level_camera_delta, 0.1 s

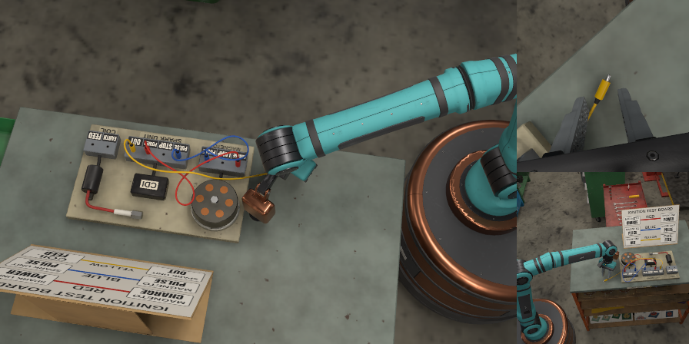R 107 1384 605, 21 94 28, 80 0 -59, 34. Base. Camera 1436, 1 92 39, 100 -1 0

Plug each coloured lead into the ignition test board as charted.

R504529506500499500500 B500500500
